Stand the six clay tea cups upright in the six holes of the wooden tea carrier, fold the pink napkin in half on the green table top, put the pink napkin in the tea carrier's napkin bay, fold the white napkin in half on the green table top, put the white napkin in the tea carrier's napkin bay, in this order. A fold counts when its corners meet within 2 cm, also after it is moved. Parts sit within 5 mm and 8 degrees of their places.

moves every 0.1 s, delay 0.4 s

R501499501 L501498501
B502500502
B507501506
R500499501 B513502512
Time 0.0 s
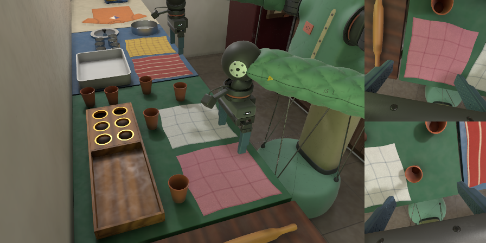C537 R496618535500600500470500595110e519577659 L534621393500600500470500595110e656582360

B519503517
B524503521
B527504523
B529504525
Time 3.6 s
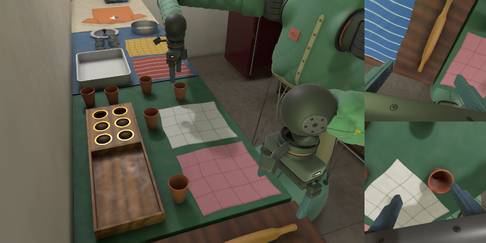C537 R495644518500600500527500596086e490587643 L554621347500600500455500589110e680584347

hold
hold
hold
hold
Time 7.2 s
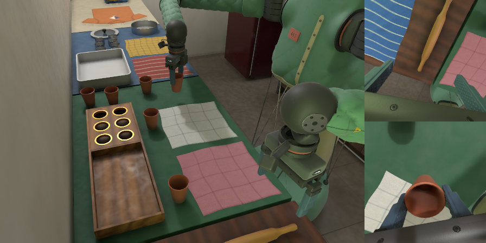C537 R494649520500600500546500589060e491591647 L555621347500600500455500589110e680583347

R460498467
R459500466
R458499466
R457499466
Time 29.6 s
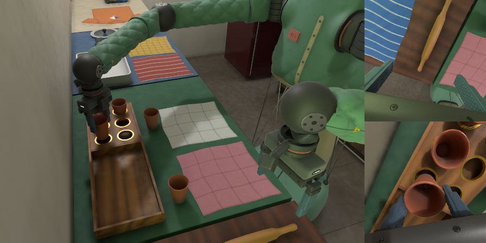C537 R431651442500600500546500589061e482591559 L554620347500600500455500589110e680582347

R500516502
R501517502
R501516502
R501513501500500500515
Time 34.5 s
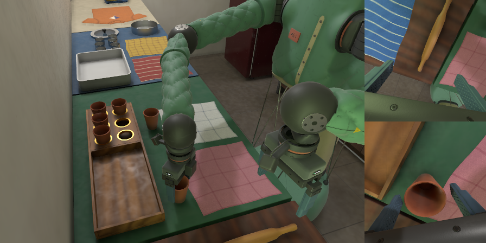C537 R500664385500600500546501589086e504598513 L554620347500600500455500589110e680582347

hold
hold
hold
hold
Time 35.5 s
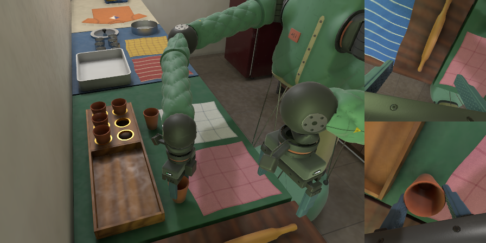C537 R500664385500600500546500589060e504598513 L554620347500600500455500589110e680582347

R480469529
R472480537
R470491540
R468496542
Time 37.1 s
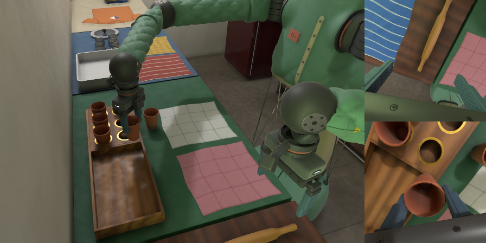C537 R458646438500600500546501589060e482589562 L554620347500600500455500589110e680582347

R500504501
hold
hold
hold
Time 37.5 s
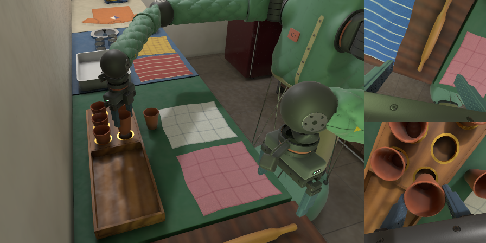C537 R450650448500600500546500589060e480591572 L554620347500600500455500589110e680582347

R501505502
R502511501
R501516501
R501517501
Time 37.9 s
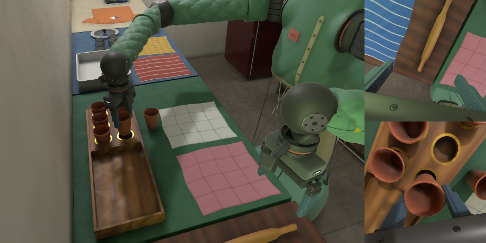C537 R450651448500600500546500589060e480591572 L554620347500600500455500589110e680582347

R501517502
R501513502500500500516
R500506501
hold
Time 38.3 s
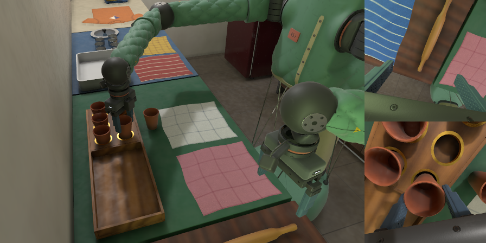C537 R450656448500600500546500589060e480594572 L554620347500600500455500589110e680582347

hold
hold
hold
R500492502
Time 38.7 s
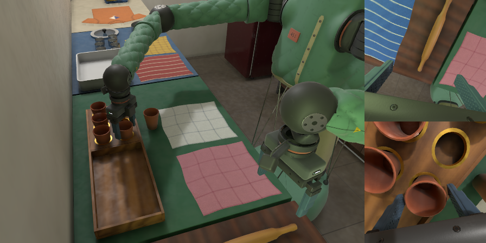C537 R450661448500600500546500589076e480597572 L554620347500600500455500589110e680582347

R501483502
R502470503
R505462506500500500510
R515468517
R525480528
R531493536
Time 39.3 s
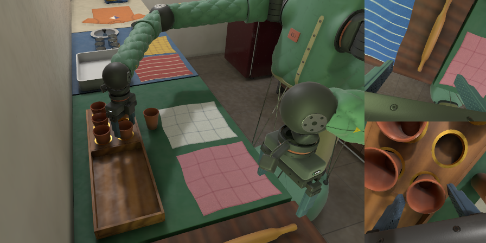C537 R450658448500600500546500589076e480595572 L554620347500600500455500589110e680582347

R533500537
R532504536
R530505533
R521507524
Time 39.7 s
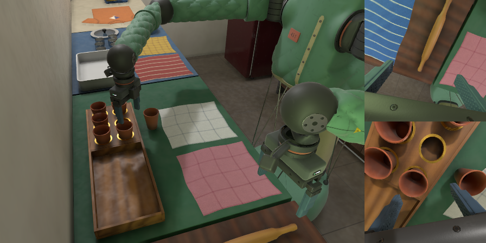C537 R456646455500600500546500589086e479590581 L554620347500600500455500589110e680582347

R511508513
R505506506
Re500502496
hold
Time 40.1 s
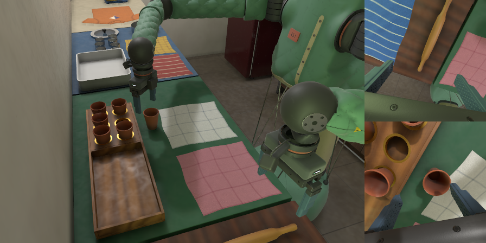C537 R469647470499600500546501589086e479591597 L554620347500600500455500589110e680583347

hold
R501506501
R500512500
R500522501
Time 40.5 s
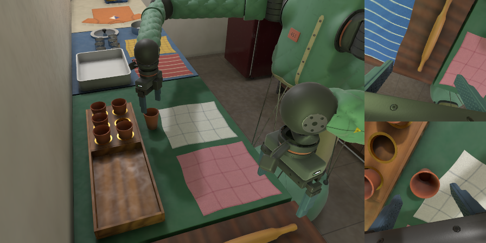C537 R472650473500600500546500589086e479592600 L554620347500600500455500589110e680582347

R501528501
R501525501
R501517501
R501507501
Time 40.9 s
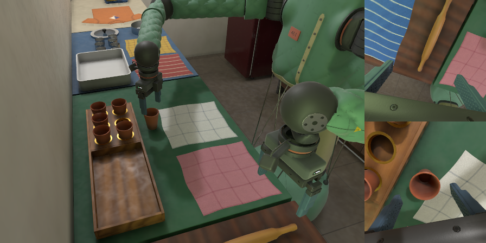C537 R472653473500600500546500589086e479593600 L554620347500600500455500589110e680581347

hold
hold
hold
hold
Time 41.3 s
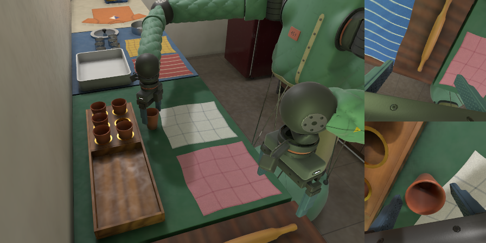C537 R472663473500600500546500589086e480598599 L554620347500600500455500589110e680581347

R500498502500500500467
hold
hold
hold
hold
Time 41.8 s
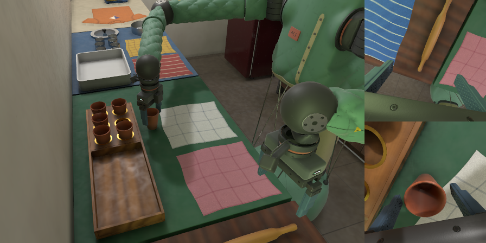C537 R472664473500600500546500589086e480599599 L554620347500600500455500589110e680581347

hold
R501494501500500500490
R500486501
R496473500
R489460499
R476459497
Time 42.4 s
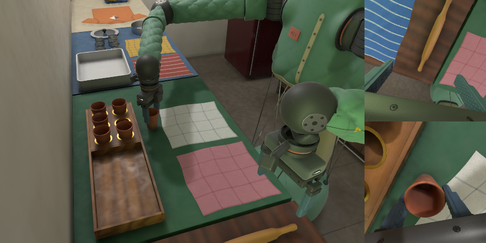C537 R472664473500600500546500589060e480598599 L554620347500600500455500589110e680581347

R460470493
R452487492
R447496491
R459504494e500503478
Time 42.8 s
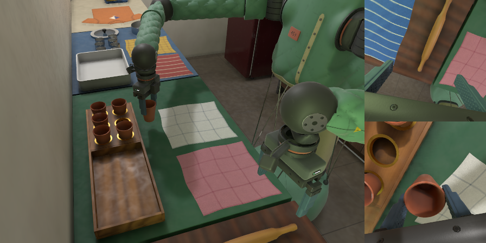C537 R468651472500600500546500589060e479594599 L554620347500600500455500589110e680581347

R478511498e500505484
R492512500
hold
hold
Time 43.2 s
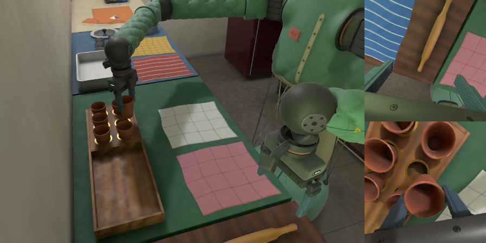C537 R448647468501600501546499589060e479590592 L554620347500600500455500589110e680581347

hold
hold
R500505501
R500511501499500500500
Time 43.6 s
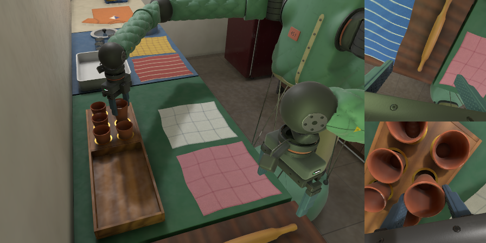C537 R444651468500600500546500589060e479591590 L554620347500600500455500589110e680582347

R501516501
R501518501
R501517501
R501513501500500500516
R500506501
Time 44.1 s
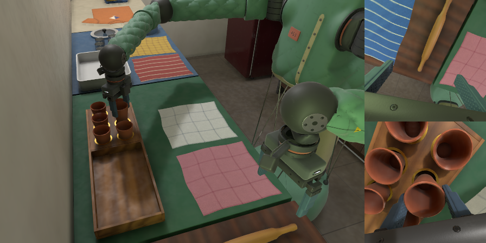C537 R444653467500600500546500589060e479593590 L554620347500600500455500589110e680582347

hold
hold
R501499502
hold
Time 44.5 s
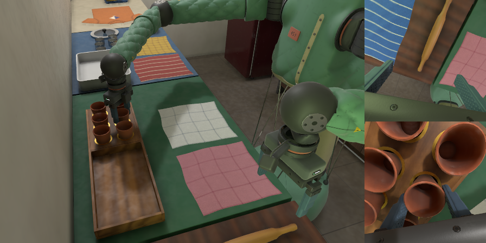C537 R444661467500600500546500589061e479596590 L554620347500600500455500589110e680582347

hold
hold
hold
R501493501 L500504504500506500460
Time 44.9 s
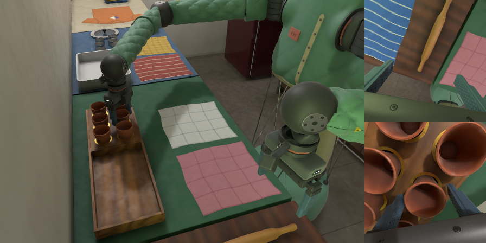C537 R444661467500600500546500589076e479597590 L554620347500600500455500589110e680582347

R501487501 L499509508500512500460
R501477501 L499513510500516500460
R503469500 L499515512500518500460
R514469496500503500500 L499516512500519500462
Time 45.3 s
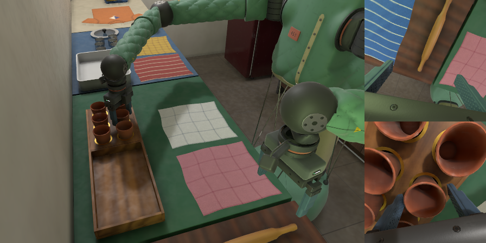C537 R444661467500600500546500589076e479597590 L554620347500600500456500590110e680582347

R526476493500506500500 L498516512500519500500
R534488490500509500500 L498516511500519500500
R537498489500511500500 L498516512500519501500e493503500
R539504488500512500500 L499516512500519501500
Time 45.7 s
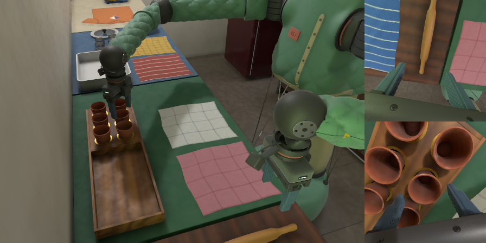C537 R445651467500600500547500588076e479593590 L554627351500600500480500598070e680583347

R540503488500513500462 L499516511500519500500
R540503488500512499500 L499515511500518500500
R540503488500512499500 L498515512500518500500
R540504488500512500500 L498515512500519500500
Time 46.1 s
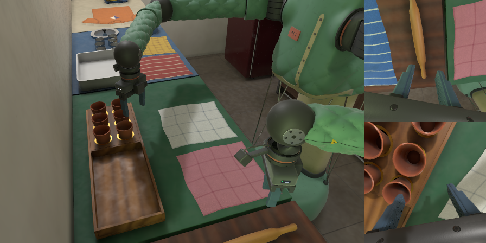C537 R460648462500600500559500581076e479591588 L553635356500600500508500600038e679585347

R540504488500512500500 L499516511500519500500
R541504488499512500500e502506479 L499516511499518500500
R540503488499512500500e502505478 L498515511499518500500
R539503489500512499500e502505479 L499515512500519500500
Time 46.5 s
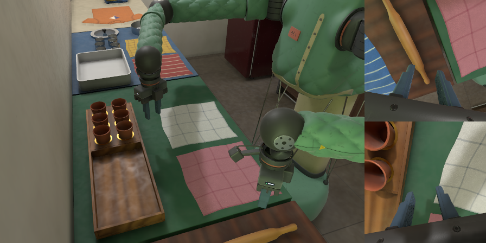C537 R477650457500600500573500568038e479592584 L552642360500600500536499593038e678587347

R540504488500512499500e503508475 L499517512500519500500
R539503487500512500500 L498515511500519501500
R539507488500512500500 L498515511500518501500e489504500
R536511489500511500500 L498515512500518500500e487505500
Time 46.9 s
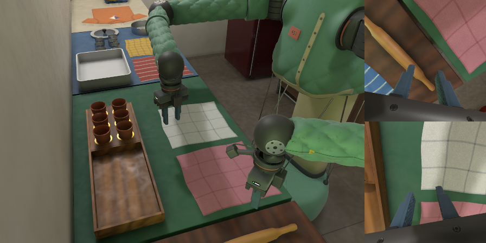C537 R494652451500600500584500554038e480593578 L551650365501600500561500580038e676589346

R533514491499508500500 L498515512500518500500e488506500
R529519492499505500500 L499516513500519500500e489506500
R526521492 L498514515500518500500
R522522494 L497515519500513500500
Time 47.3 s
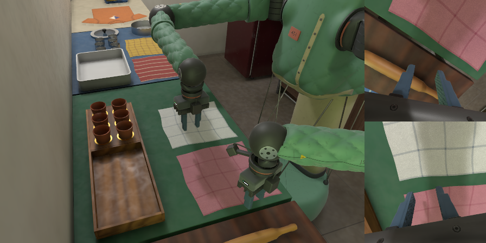C537 R511655445500600500593500537038e481596569 L550658369500600500580500560038e674591346

R519521495 L496516522500507500500
R514517497 L496513522500503500500
R508510499 L497508519500501500500
R504504500 L499503512
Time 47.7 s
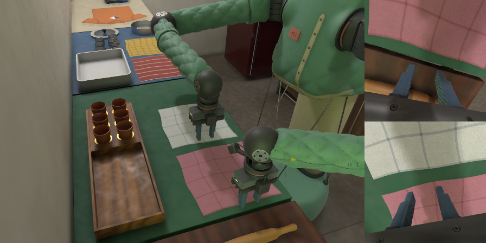C537 R523664441500600500595500532038e483601562 L549665375500600500593500536038e671593346

L500500505
hold
hold
hold
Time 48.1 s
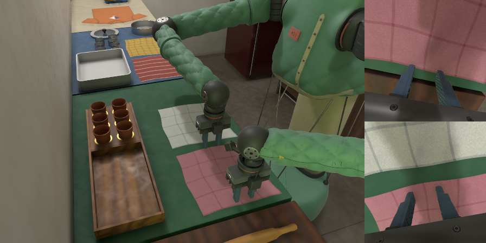C537 R528671440500600500595500532038e484606558 L547671383500600500595500531038e667595347

hold
hold
L501499500
hold
L500498501
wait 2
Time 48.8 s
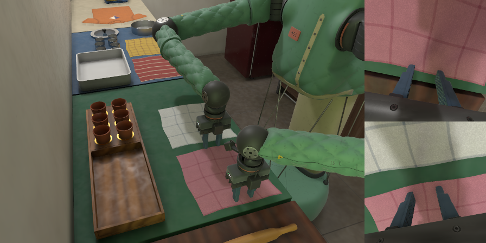C537 R528671440500600500595500532038e484606558 L547671383500600500595500532038e666596347

R500501501 L501501501
R500507501500501500500 L501507501500501500500
R501510501 L500510501
R501509501 L500509501
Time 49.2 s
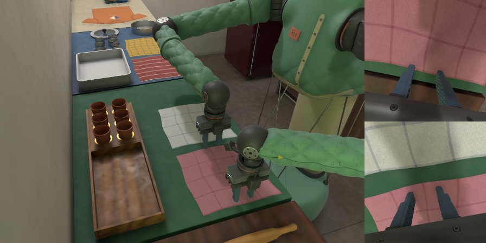C537 R528671440500600500595500532038e484606558 L547671383500600500595500532038e666596347

R501505501 L500505501
R501502501 L501502501
R501502501 L501502501
hold
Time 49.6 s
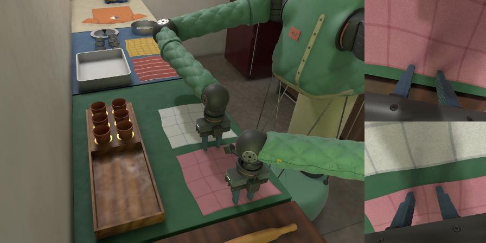C537 R528674440500600500595500531038e484608558 L547674383500600500595499531038e666597347

R501501501500500500490 L501501501500500500490
R501501501500499500500 L501501501500499500500
R501502501500499500490 L501501501500499500490
R500501501500500500490 L500501501500500500500
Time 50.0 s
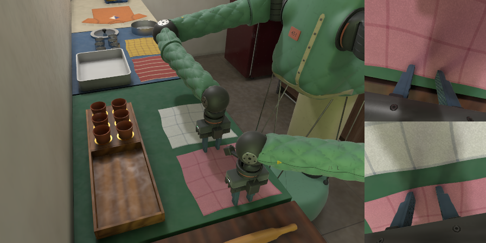C537 R528676440500600500595500531038e485609558 L547676383500600500595500531038e666597347

R500501501500501500490 L500501501500500500490
R500501501500499500490
R500501501500499500490 L501501502500499500494
R500501501500501500490 L501501501500501500494
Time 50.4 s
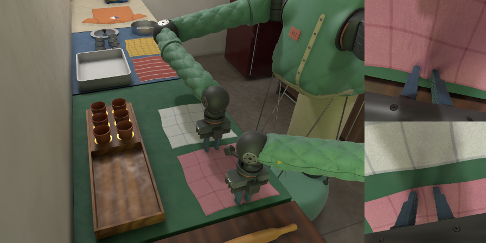C537 R528676440500600500595500532029e485609558 L547676383500600500595500532021e666597347

R500501501500501500491 L501500501500501500495
R501501502500499500495 L501500501499499500500
hold
L501501501500499499500
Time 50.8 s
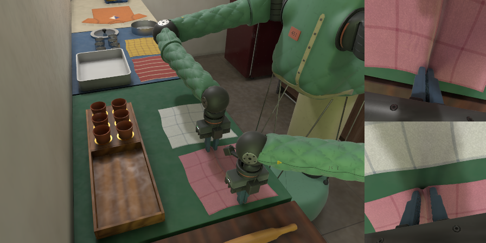C537 R528676440500600500595500532010e485609558 L547676383499600500595500532002e666597347

hold
hold
hold
hold
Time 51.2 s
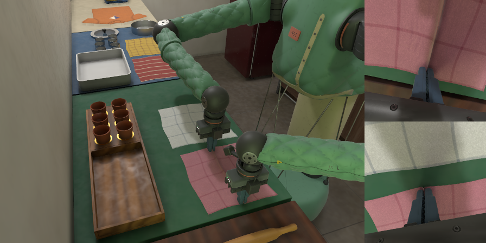C537 R528676440500600500595500532002e485609558 L547676383500600500595501532002e666598347

R504493503 L505493503
R508484504 L509483504
R515469506 L515468506
R520458507 L520458508500501500500
R523451508 L523452509
R523452508500501500500 L523452509e516486500
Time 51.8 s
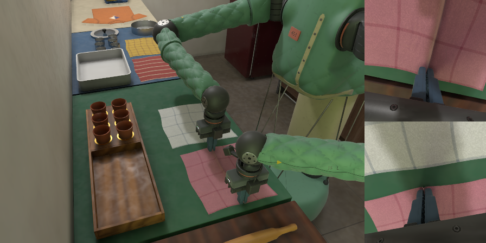C537 R529675440500600500595500532002e485608558 L547675383500600500595500533002e666597347

R522454507 L522453508e516486500
R520457507 L520456507500501500500e513489501
R515468506 L515468506e510493500
R509479504 L509479504
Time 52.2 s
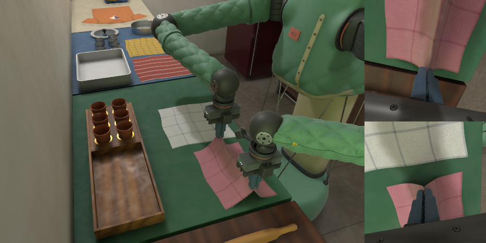C537 R536659442500600500595500532002e484601557 L555659386500600500595500532002e675593347

R499494501 L499493501
R489506498 L489506498
R477518494 L477518494
R469524491 L469524491
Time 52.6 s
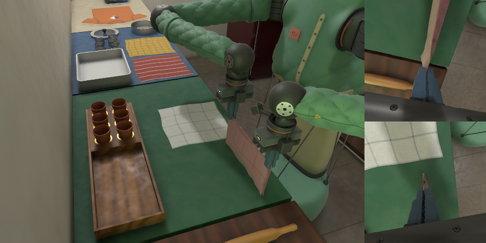C537 R545642445500600500595500532002e483592555 L563642388499600500595501531002e683587347

R465528490 L465528491
R465528490 L465527490
R465528490 L464528490e463509501
R465528490 L464527490
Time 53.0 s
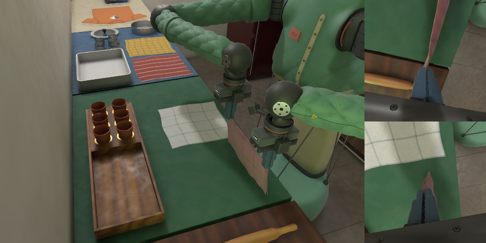C537 R540644443500600500595500532002e483593556 L559643387500600500595500531002e678588347

R465528490 L465527490
R465528490 L465528489
R465528489 L464527489
R467525490 L467525491
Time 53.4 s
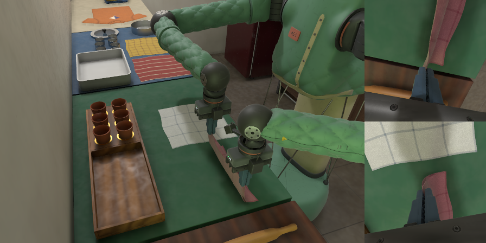C537 R525656438500600500595499532002e483599558 L544656382500600500595499531002e664592346

R475518493 L475519493
R484512496499500500526 L483512496499500501521e477506505
R493505499 L492504499
hold
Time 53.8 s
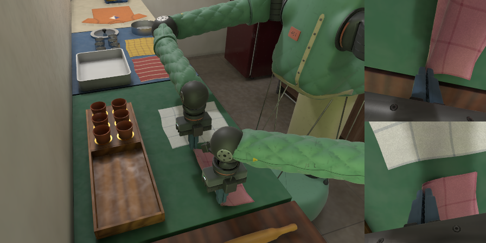C537 R509669433501600500595499532002e484605557 L528669377500600500595499531002e650597348

L501499501
R501499501
R500494501 L500493501
R499488501 L499488501
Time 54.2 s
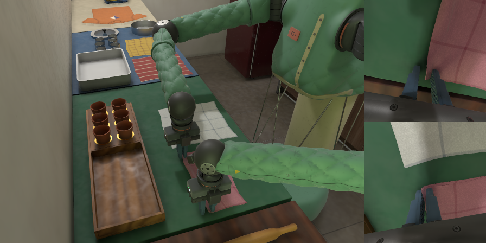C537 R501675431501600500595499532017e485608556 L520675374500600500595500531023e643599349

R499486500 L499486501
R499488500500500501504 L499487501500500500509
R500492501 L500491500
R500495501 L500495500
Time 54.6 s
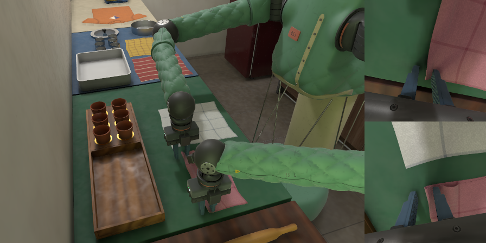C537 R501675431501600500595499532028e485607556 L520675374500600500595500531023e643599349

R500497501 L500497501
hold
hold
hold
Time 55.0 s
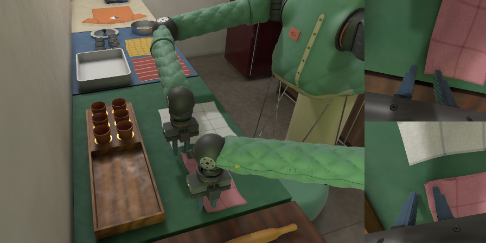C537 R500671430500600500595500532028e485605556 L519671374500600500595500531030e643598349

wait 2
R501503501 L500503501
R501508501 L500508501
R500511501 L500511501
R500510501 L500510501
R501507502 L501506501
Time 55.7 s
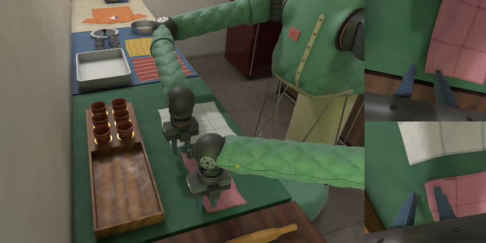C537 R500670430500600500595500532032e485605556 L519670374500600500595500531032e643597349

R501502502500501500484 L501501501500500500484
R502499502 L502498502
R504499502500500500468 L503499502500500500468
R504499502 L504499502
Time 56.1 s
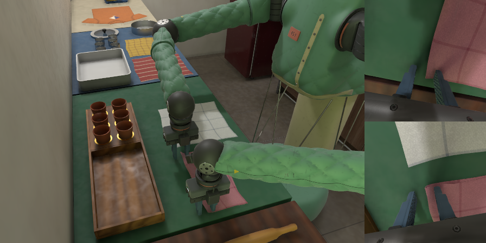C537 R500675430500600500595500532032e485607556 L519675374500600500595500531032e642599350

R503499502 L503498502
R502499502500499500500 L502499502500499500500
R501499501500498500500 L501499502500498500500
R501499501
